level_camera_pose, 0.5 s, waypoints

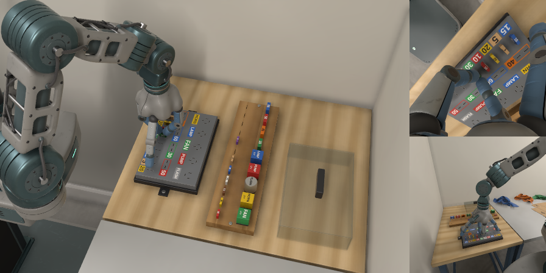R -99 971 876, 2 100 7, 97 0 -24, 0, tips 0 -10 157, 107 0 151, 0 9 157, -107 0 151. Base. Camera 1833, 1 75 66, 100 -1 0
R475743469502600507597500476000t500500500i500500500m500500500r500500500 B500500500

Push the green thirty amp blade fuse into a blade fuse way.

R475747469502600507597500476000t500504498m500493497
